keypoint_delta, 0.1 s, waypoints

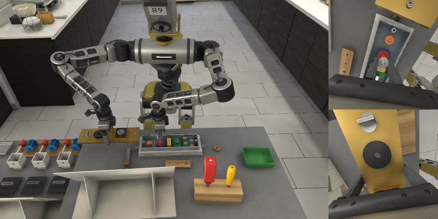R -302 853 871, 0 100 0, 0 0 100, 97. L -51 863 873, 0 100 0, -12 0 99, 26. Base. Camera 948, -2 62 78, 100 3 0

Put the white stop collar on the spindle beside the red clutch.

R501498500499501510498501490 L500503500504500474497500526 B500500500
